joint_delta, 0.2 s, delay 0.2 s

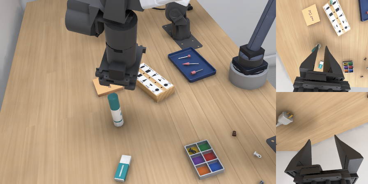R joints -25 -27 128 44 83 4, 303 -386 129, 57 -13 -81, 40 91 14, 75. L joints 38 18 83 66 78 99, 337 -15 146, 5 -30 -95, -86 47 -19, 22. Camera 445 510 540, -18 -73 -66, -94 33 -11

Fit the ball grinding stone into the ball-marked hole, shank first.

L661601378544562473500
